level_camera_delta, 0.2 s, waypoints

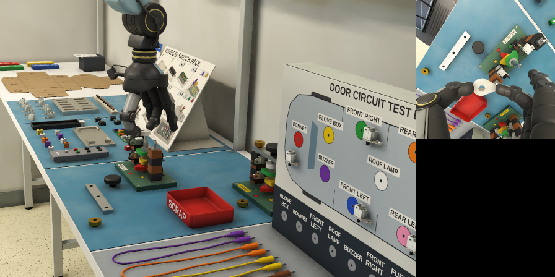R -144 412 1435, 0 100 0, 44 0 90, 41, tips 0 -35 158, 30 97 175, 0 30 161, -30 99 175. Base. Camera 564, 1 28 96, 100 -4 0

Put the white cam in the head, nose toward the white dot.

R503502542500536500485t500514495i500500500m500476488r500500500 B500500500
